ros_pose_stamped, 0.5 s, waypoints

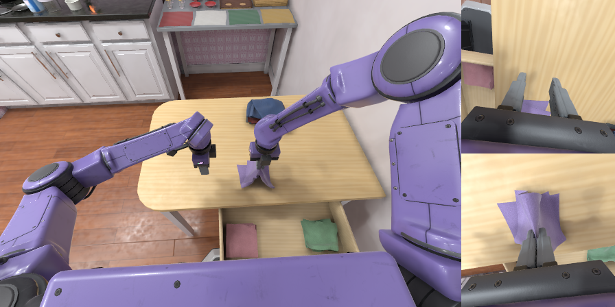R 456 -134 893, 0 0 -100, -2 -100 0, 6. L 450 71 918, 1 0 -100, 100 -1 1, 41. Base. Head -3 58. Camera 119 -4 1523, 53 -3 -85, -5 -100 0
right_pose: {position: {x: 0.4560, y: -0.1339, z: 0.8929}, orientation: {x: -1.000, y: 0.008, z: -0.001, w: 0.000}}
right_gripper: {position: 0.0061}
left_pose: {position: {x: 0.4503, y: 0.0714, z: 0.9179}, orientation: {x: 0.709, y: 0.705, z: 0.003, w: 0.000}}
left_gripper: {position: 0.0407}
base: {forward: 0.0000, left: 0.0000, turn_left: 0.000}
head: {pan: -0.054, tilt: 1.012}

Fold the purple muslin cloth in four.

right_pose: {position: {x: 0.4561, y: -0.1339, z: 0.8694}, orientation: {x: -1.000, y: 0.008, z: -0.001, w: 0.000}}
right_gripper: {position: 0.0044}
left_pose: {position: {x: 0.4505, y: 0.0714, z: 0.9176}, orientation: {x: 0.709, y: 0.705, z: 0.003, w: 0.000}}
